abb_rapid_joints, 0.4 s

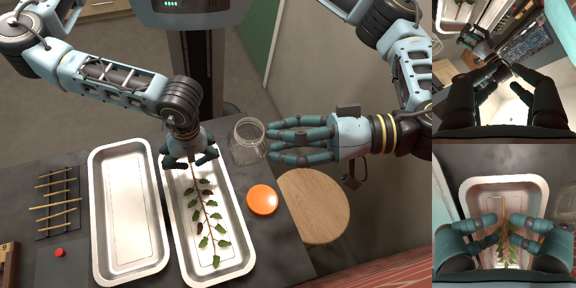R joints 87 18 -94 89 87 -85 -31, 468 -16 57, 0 0 -100, -20 98 0, 15, tips 19 -16 109, 19 16 109, -19 16 109, -19 -16 109. L joints 76 46 -66 67 -31 83 -27, 545 141 261, -13 -95 -27, 76 -27 59, 22, tips 19 19 131, 19 -19 131, -19 -19 131, -19 19 131. Torso joints 613. Base. Camera 771 31 635, -52 2 -86, 5 100 0
T_ROB_R: MoveAbsJ [87.0,18.0,-93.7,88.7,87.2,-85.2,-30.6], vmax, fine, tool0;
T_ROB_R: g_MoveTo 14.9;
T_ROB_R: Set_thumb [18.6,-15.6,109.2];
T_ROB_R: Set_index [18.6,15.5,108.9];
T_ROB_R: Set_middle [-18.6,15.5,108.9];
T_ROB_R: Set_ring [-18.6,-15.5,108.9];
T_ROB_L: MoveAbsJ [76.5,46.0,-66.4,66.6,-31.2,83.2,-26.9], vmax, fine, tool0;
T_ROB_L: g_MoveTo 21.6;
T_ROB_L: Set_thumb [18.6,19.0,131.2];
T_ROB_L: Set_index [18.6,-18.7,130.8];
T_ROB_L: Set_middle [-18.6,-18.8,130.8];
T_ROB_L: Set_ring [-18.6,18.7,130.8];
Set_torso [612.9];
Set_base [0.0,0.0,0.0];

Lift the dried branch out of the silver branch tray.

T_ROB_R: g_MoveTo 15.0;
T_ROB_R: Set_thumb [18.6,-15.8,109.3];
T_ROB_R: Set_index [18.6,15.8,109.0];
T_ROB_R: Set_middle [-18.6,15.8,109.0];
T_ROB_R: Set_ring [-18.6,-15.8,109.0];
T_ROB_L: MoveAbsJ [93.6,40.7,-82.6,56.8,-45.2,102.3,-42.6], vmax, fine, tool0;
T_ROB_L: g_MoveTo 21.3;
T_ROB_L: Set_thumb [18.6,18.8,130.8];
T_ROB_L: Set_index [18.6,-19.4,130.7];
T_ROB_L: Set_middle [-18.6,-19.4,130.7];
T_ROB_L: Set_ring [-18.6,19.4,130.7];
